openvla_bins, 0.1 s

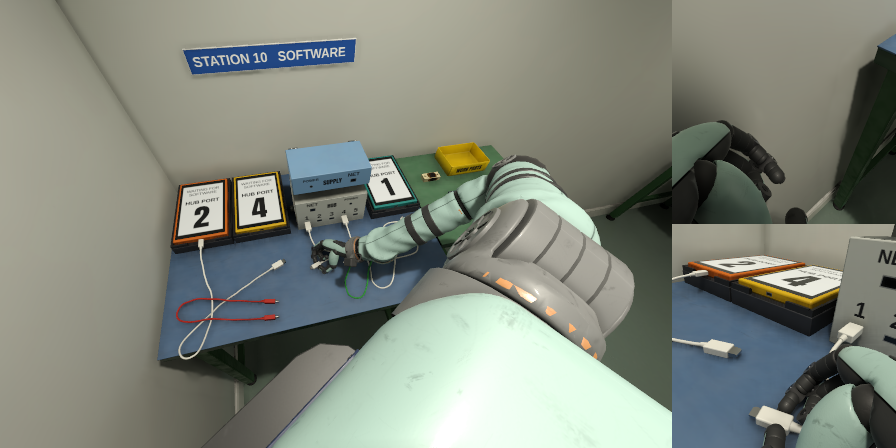R -53 113 736, -56 73 38, -55 -68 49, 4, tips 15 27 90, 15 50 91, 6 37 62. L -256 448 468, 26 5 96, 96 -14 -25, 14, tips 14 -21 90, 14 -58 91, 5 -37 62. Base. Head -44 51. Camera 657, 3 -60 -80

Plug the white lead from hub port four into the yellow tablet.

128 128 128 128 128 128 15 128 125 128 127 131 128 128 128 128 128 128 128 128 128 128 44 128 128 128 128 128 128 128 128 128 128 128 128 128 128
